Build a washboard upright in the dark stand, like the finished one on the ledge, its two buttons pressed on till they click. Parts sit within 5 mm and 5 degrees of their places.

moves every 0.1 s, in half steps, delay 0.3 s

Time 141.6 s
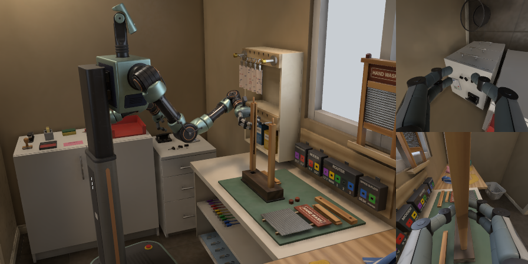C518 R558628670529533410405498469015t500483644i512515646m488515646e477638684 L444674827544579543418555483034t500525645i512475646m488475646e345643773

R498526499
R498530499
R497534497
R499534498
R499528498
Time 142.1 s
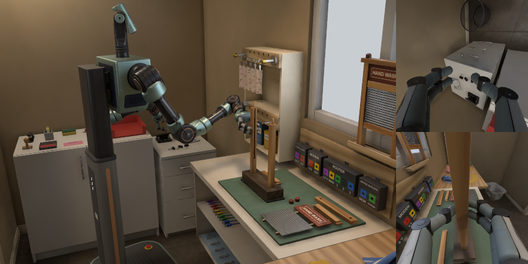C518 R558635670529532410405499469015t500483644i512515646m488515646e475639683 L444674827544579543418555483034t500525645i512475646m488475646e345643773

R498520499
R498510499
hold
hold
Rt500518492i500484493m500483492 L499498498497494497500
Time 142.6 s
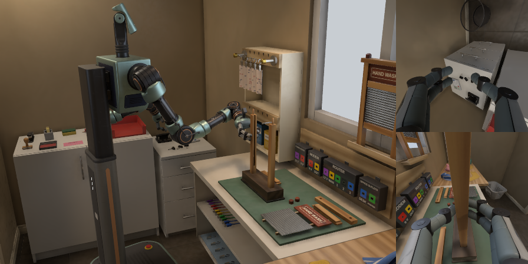C518 R558642670529532410405499469015t500483644i512515646m488515646e474640683 L444674827544579543418555483034t500525645i512475646m488475646e345643773

Rt500501500i500499500m500499500 L499498498492484492500
Rt500499500i500501500m500501500 L500498500484470483500
R498496501t500498500i500503500m500503500 L500498500477460477500
R490490520t500497500i500503500m500503500 L498498499474452474500
R483486539502498501500t500497500i500504500m500503500 L498498499472450474500
R479492546505492504500i500503500m500503500 L498498499471448471500
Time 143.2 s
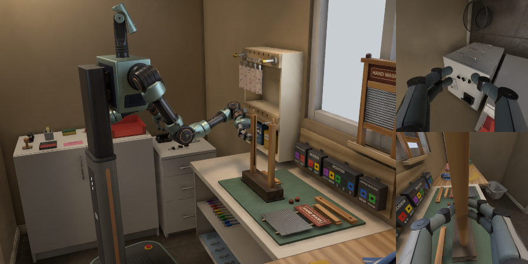C518 R558642670529532410405499469019t500481645i512517647m488517646e474640683 L444674827544579543427559466034t500525645i512475646m488475646e345643773

R477504537511484505500t500497500i500504500m500504500 L498498499471448471500
R476532518520470512500t500489500i500512500m500512500 L499498498471448471500
R475554499528456518500t500481500i500520500m500520500 L499496498474452474500
R472566496530446521500t500474500i500526500m500526500 L499496498479460478500
R470566504530438521500t500472500i500528500m500528500 L499496498482466483500
